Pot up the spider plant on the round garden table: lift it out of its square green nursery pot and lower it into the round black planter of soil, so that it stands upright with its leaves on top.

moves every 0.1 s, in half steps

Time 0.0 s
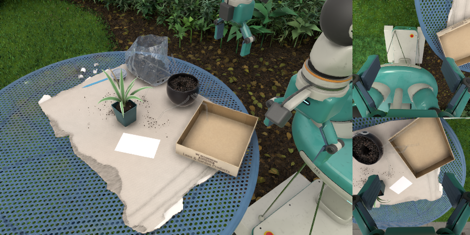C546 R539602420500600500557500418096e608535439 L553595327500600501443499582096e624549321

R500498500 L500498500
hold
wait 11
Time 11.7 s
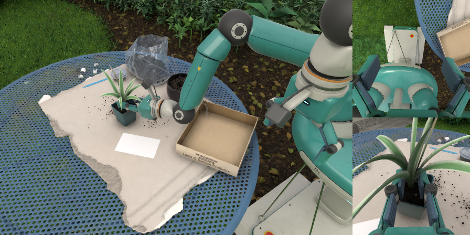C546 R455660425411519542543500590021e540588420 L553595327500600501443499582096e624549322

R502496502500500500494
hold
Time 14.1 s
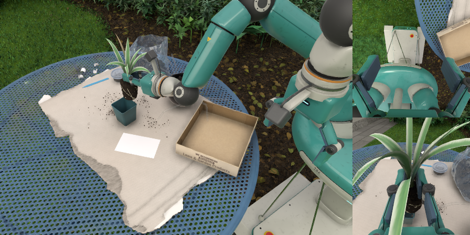C546 R464633430425519563564500577015e550568418 L553595327500600501443499582096e623549322

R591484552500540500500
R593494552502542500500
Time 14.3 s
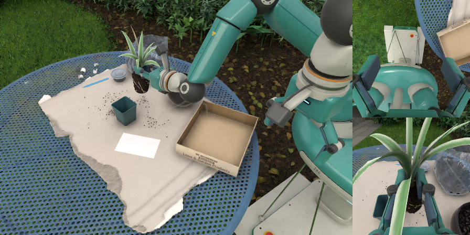C546 R474631435434520573574500567015e552565419 L553594327500600501443499582096e624549322

R593498552502542500500
R593500554500540500500
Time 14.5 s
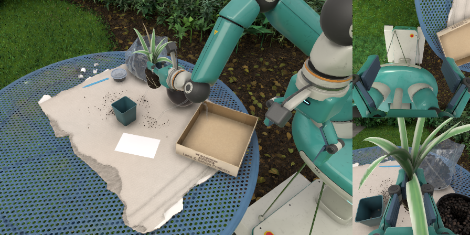C546 R484631441446519582583500555012e553563419 L553595327500600501443499582096e624549322

R593500554500538502500
R591506550500532502500
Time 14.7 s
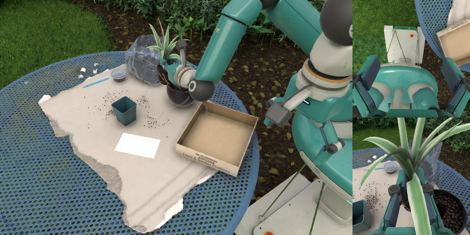C546 R494631446457519588590500543012e554562420 L553595327500600501443499582096e624549322

R581514544500524500500
R557520532
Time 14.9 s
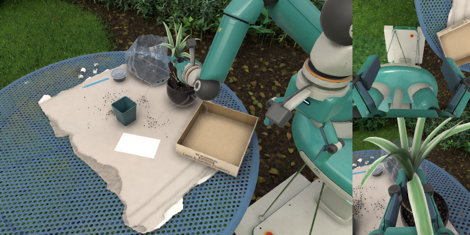C546 R503633451465520592593500535012e555561422 L553595327500600501443499582096e624549322

R532522520
R514514508502502500500
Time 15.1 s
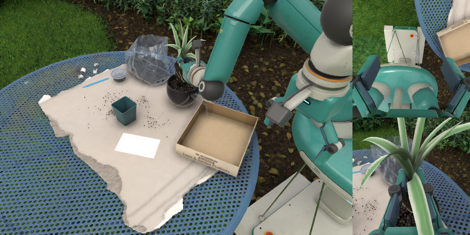C546 R506635453466520592594500534012e554562423 L553595327500600501443499582096e624549322

hold
hold
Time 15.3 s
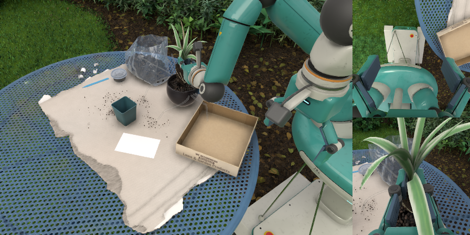C546 R507636453467519593594500533012e554563423 L553595327500600501443499582096e624549321

hold
hold
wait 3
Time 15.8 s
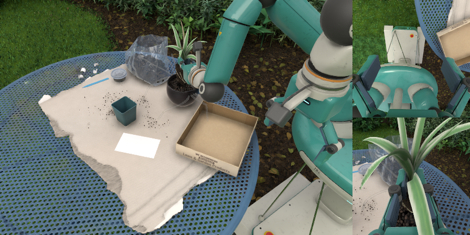C546 R507636453467519593594500533012e554563423 L553595327500600501443499582096e624549322

hold
hold
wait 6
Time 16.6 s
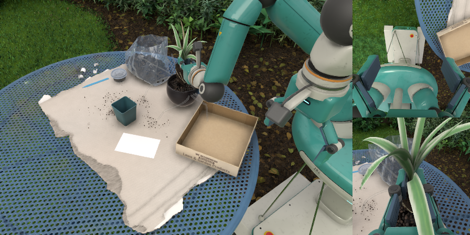C546 R507636453467519593594500533012e554563423 L553595327500600501443499582096e624549321

hold
hold
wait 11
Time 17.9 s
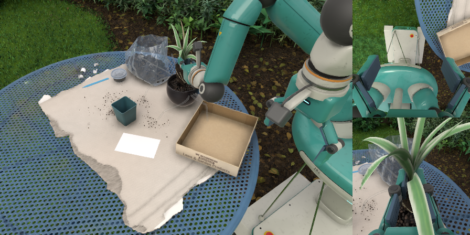C546 R507636453467519593594500533012e554563423 L553595327500600501443499582096e624549321

hold
hold
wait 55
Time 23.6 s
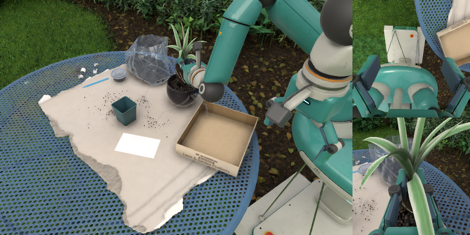C546 R507636453467519593594500533012e554563423 L553595327500600501443499582096e624549321

hold
hold
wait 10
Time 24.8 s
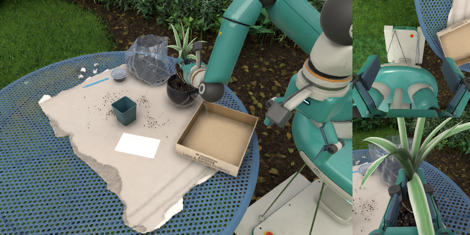C546 R507636453467519593594500533012e554563423 L553595327500600501443499582096e624549321

R502514500494500501500
R502532500490500502500
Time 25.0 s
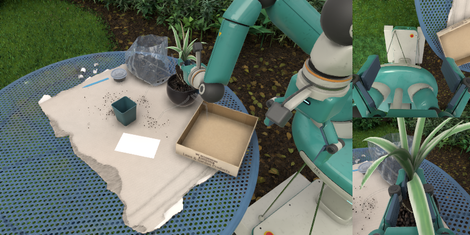C546 R507639453467521592594501533012e554563423 L553595327500600501443499582096e624549321

R502546500492500501500
R502552500494500501500
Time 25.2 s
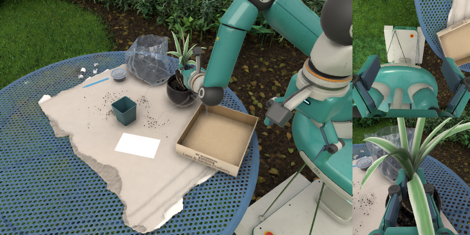C546 R507644453467524591594502533012e552565423 L553595327500600501443499582096e624549321

R502552500
R502546500
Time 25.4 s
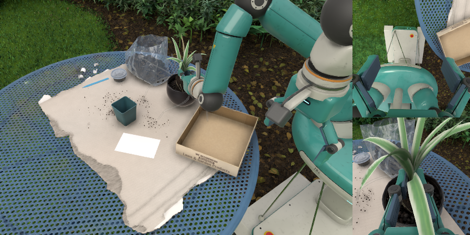C546 R507650453467524591594503533012e549570422 L553595327500600501443499582096e624549321

R502536500
R500526500
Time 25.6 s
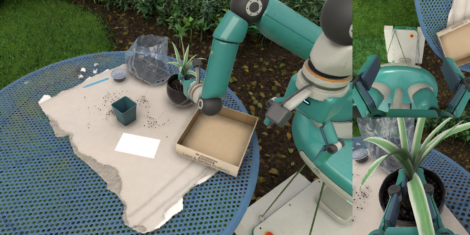C546 R507654453467524591594503533012e547573422 L553595327500600501443499582096e624549321

R500520500
R502518500
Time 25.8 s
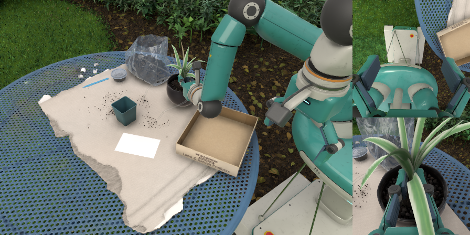C546 R507656453467524591594503533012e545575422 L553595327500600501443499582096e624549321

R502510502
hold
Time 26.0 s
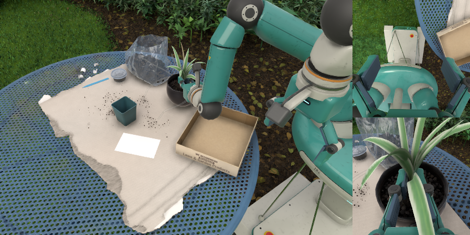C546 R507657453467524591594503533012e545577422 L553595327500600501443499582096e624549321

hold
hold
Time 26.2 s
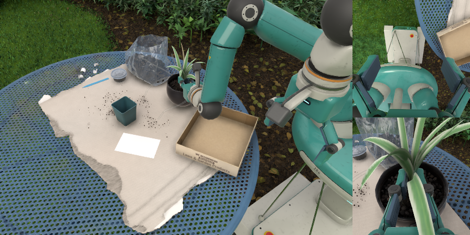C546 R507657453467524591594503533012e545577422 L553595327500600501443499582096e624549321

hold
hold
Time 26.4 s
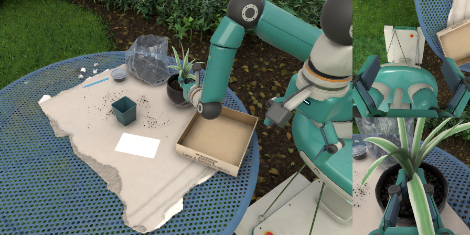C546 R507657453467524591594503533012e545577422 L553595327500600501443499582096e624549321

hold
hold
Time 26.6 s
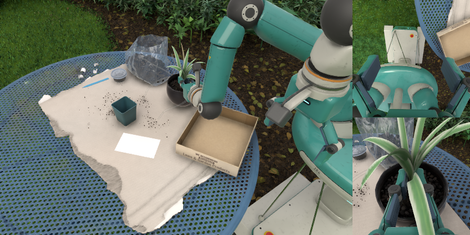C546 R507657453467524591594503533012e545577422 L553595327500600501443499582096e624549321

hold
hold
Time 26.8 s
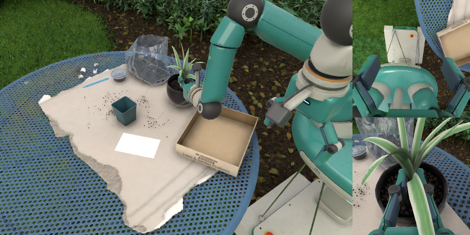C546 R507657453467524591594503533012e545577422 L553595327500600501443499582096e624549321

hold
hold
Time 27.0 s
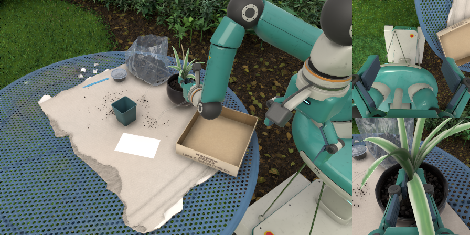C546 R507657453467524591594503533012e545577422 L553595327500600501443499582096e624549321

hold
hold
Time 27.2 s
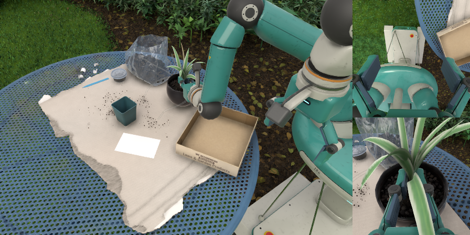C546 R507657453467524591594503533012e545577422 L553595327500600501443499582096e624549321

hold
hold
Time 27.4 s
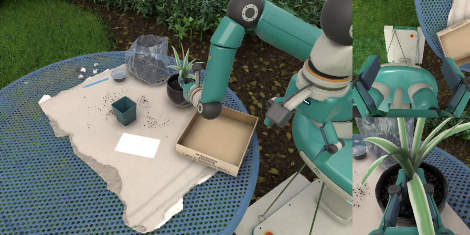C546 R507657453467524591594503533012e545577422 L553595327500600501443499582096e624549321

hold
hold
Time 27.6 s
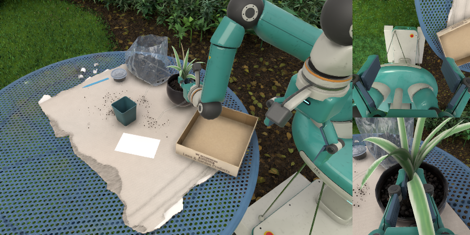C546 R507657453467524591594503533012e545577422 L553595327500600501443499582096e624549321

hold
hold
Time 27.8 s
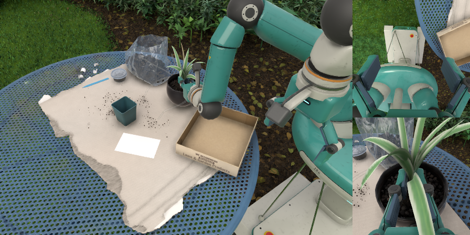C546 R507657453467524591594503533012e545577422 L553595327500600501443499582096e624549321

hold
hold
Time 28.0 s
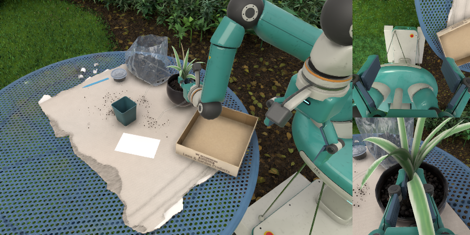C546 R507657453467524591594503533012e545577422 L553595327500600501443499582096e624549321

hold
hold
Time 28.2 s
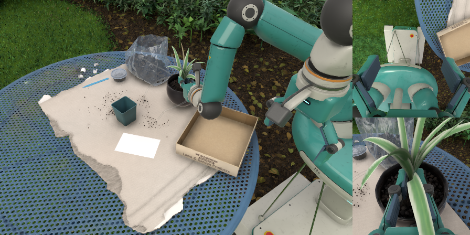C546 R507657453467524591594503533012e545577422 L553595327500600501443499582096e624549321

hold
hold
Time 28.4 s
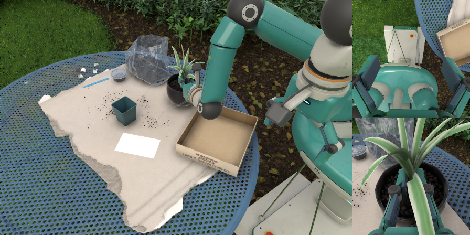C546 R507657453467524591594503533012e545577422 L553595327500600501443499582096e624549321

hold
hold
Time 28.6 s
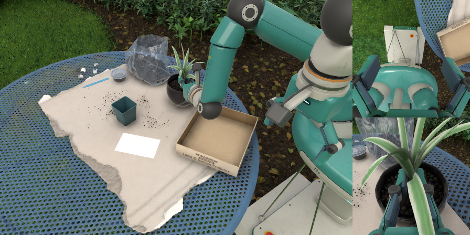C546 R507657453467524591594503533012e545577422 L553595327500600501443499582096e624549321

hold
hold
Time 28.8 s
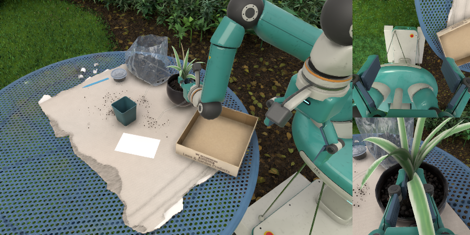C546 R507657453467524591594503533012e545577422 L553595327500600501443499582096e624549321

hold
hold
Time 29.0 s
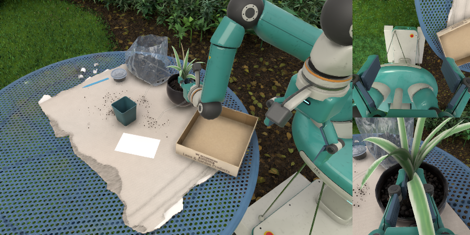C546 R507657453467524591594503533012e545577422 L553595327500600501443499582096e624549321

hold
hold
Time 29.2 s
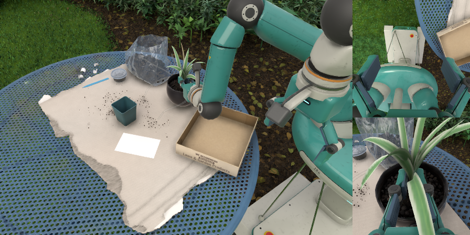C546 R507657453467524591594503533012e545577422 L553595327500600501443499582096e624549321

R500500500500500500528
hold
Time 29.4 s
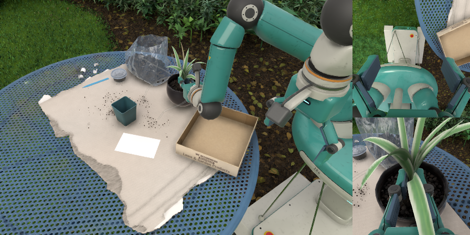C546 R507657453467524591594503533012e545577422 L553595327500600501443499582096e624549321

hold
hold
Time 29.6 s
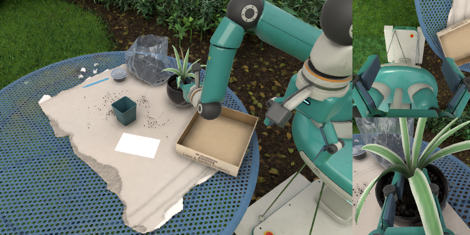C546 R507658453467524591594503533030e545577422 L553595327500600501443499582096e624549321

hold
hold
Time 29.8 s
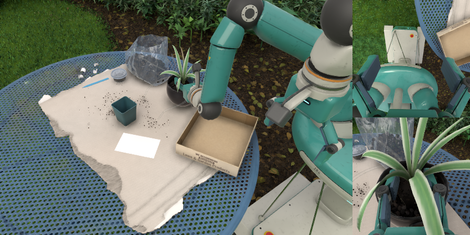C546 R507658453467524591594503533040e545577422 L553595327500600501443499582096e624549321

R504496497
R509494484
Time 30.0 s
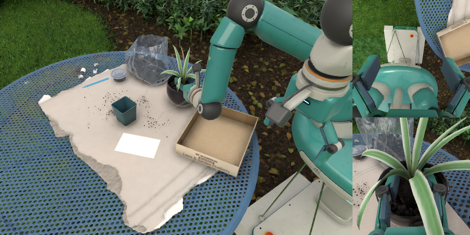C546 R508657453467524591594503533040e545577422 L553595327500600501443499582096e624549321

R519490468
R528486444
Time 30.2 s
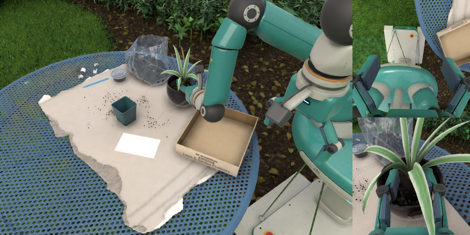C546 R510656448467524591594503533040e545576419 L553595327500600501443499582096e624549321

R539482424
R545480412
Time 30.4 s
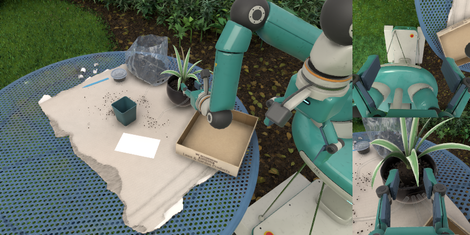C546 R514655439467524591594503533040e545574413 L553595327500600501443499582096e624549322

R546478410500500498536
R545474414
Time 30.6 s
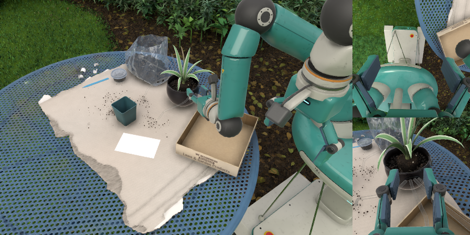C546 R519652429467525591594502534042e547572406 L553595327500600501443499582096e624549322

R541470423
R530472444
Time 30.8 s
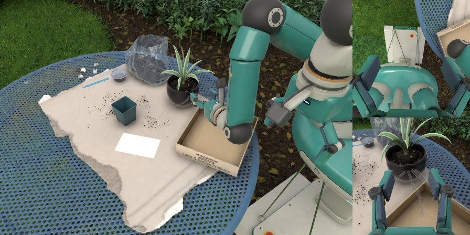C546 R523649421467525591594502534063e549570399 L553595327500600501443499582096e624549322

R520478464
R509488482
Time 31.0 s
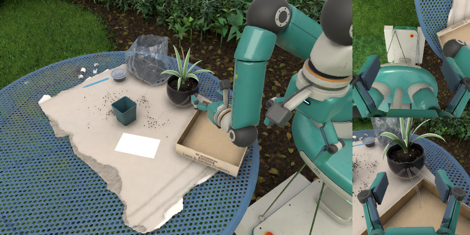C546 R525648418467525591594502534076e551568396 L553595327500600501443499582096e624549322

hold
hold
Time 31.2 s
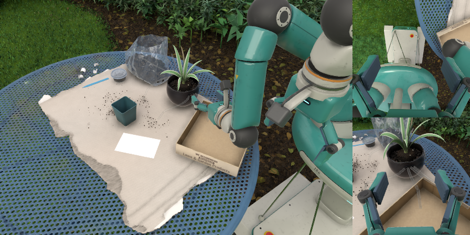C546 R525648418467525591594502533076e552568396 L553595327500600501443499582096e624549322

hold
hold
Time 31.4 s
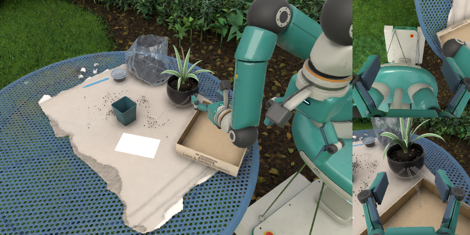C546 R525648418467525591594502533076e552568396 L553595327500600501443499582096e624549321

hold
hold
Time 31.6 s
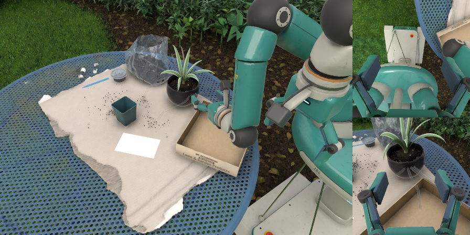C546 R525648418467525591594502533076e552568396 L553595327500600501443499582096e624549321

hold
hold
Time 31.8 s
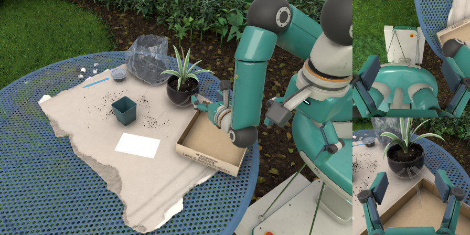C546 R525648418467525591594502533076e552568396 L553595327500600501443499582096e624549321

hold
hold
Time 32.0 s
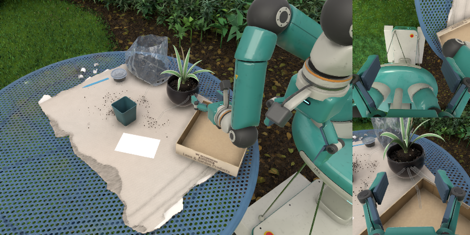C546 R525648418467525591594502533076e552568396 L553595327500600501443499582096e624549321

hold
hold
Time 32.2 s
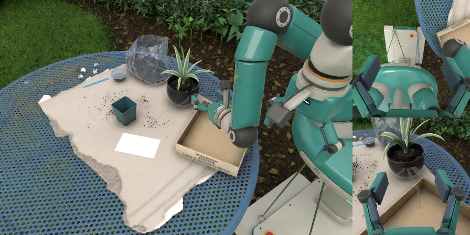C546 R525648418467525591594502533076e552568396 L553595327500600501443499582096e624549321

hold
hold
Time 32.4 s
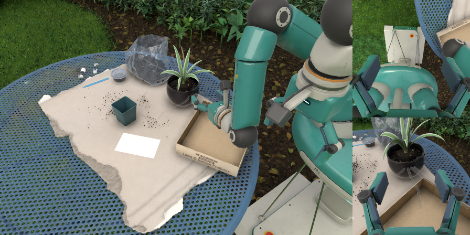C546 R525648418467525591594502533076e552568396 L553595327500600501443499582096e624549321

done
